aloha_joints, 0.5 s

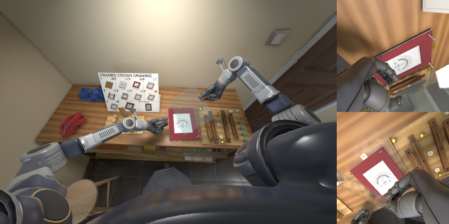R joints 66 69 -80 73 92 -93 91, 478 -304 1061, -7 87 -48, 4 -48 -88, 0, tips 15 40 124, 24 52 126, 6 53 125, -10 43 56, -22 42 51. L joints 38 52 -113 78 116 -26 103, 433 -75 944, 8 -100 4, -1 4 100, 31, tips 15 -24 125, 24 -70 126, 7 -70 126, -10 -40 66, -21 -39 59. Torso joints 728. Base. Head -13 57. Camera 102 -17 1576, 52 -12 -84, -22 -97 0
[0.665, 0.904, -1.975, 1.360, 2.020, -0.454, 1.790, 0.32, 0.015, -0.024, 0.125, 0.024, -0.070, 0.126, 0.007, -0.070, 0.126, -0.010, -0.040, 0.066, -0.021, -0.039, 0.059, 1.158, 1.207, -1.401, 1.282, 1.598, -1.616, 1.590, 0.00, 0.015, 0.040, 0.124, 0.024, 0.052, 0.126, 0.006, 0.053, 0.125, -0.010, 0.043, 0.056, -0.022, 0.042, 0.051, 0.728, 0.000, 0.000, 0.000, -0.227, 1.000]

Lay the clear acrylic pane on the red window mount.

[0.509, 0.699, -1.785, 1.160, 2.036, -0.444, 1.588, 0.33, 0.015, -0.024, 0.125, 0.024, -0.070, 0.126, 0.007, -0.070, 0.126, -0.010, -0.040, 0.065, -0.021, -0.039, 0.059, 1.158, 1.207, -1.400, 1.280, 1.601, -1.617, 1.588, 0.00, 0.021, 0.079, 0.102, 0.018, 0.030, 0.115, 0.004, 0.036, 0.115, -0.010, 0.044, 0.055, -0.021, 0.042, 0.051, 0.728, 0.000, 0.000, 0.000, -0.225, 0.999]
